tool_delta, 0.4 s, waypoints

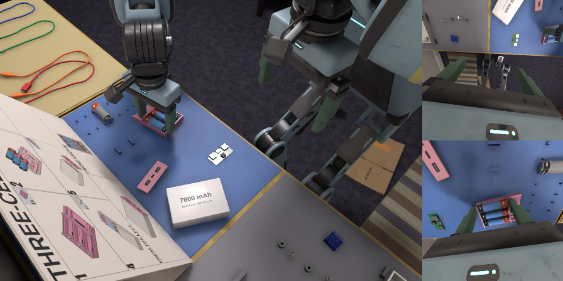R -101 565 483, 0 100 0, -83 0 55, 72. L 138 354 353, 0 100 0, -57 0 82, 110. Camera 595, 3 80 60, 100 -4 0

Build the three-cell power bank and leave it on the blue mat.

R498491479500500496500 L496473500
